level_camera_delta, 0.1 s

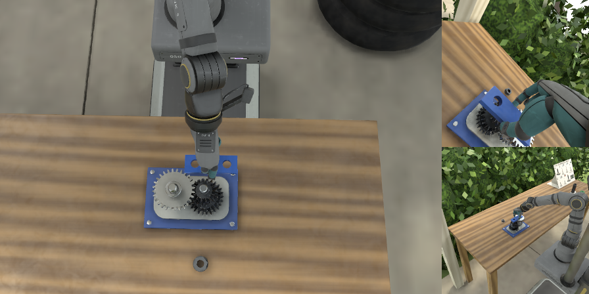R -21 870 223, 0 100 0, -4 0 -100, 18, tips 13 19 104, 14 61 105, 5 38 53. Base. Camera 1035, 0 96 28, 100 0 0

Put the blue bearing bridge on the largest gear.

R473503477499498500485t502517495i501482495m500500501 B500500500
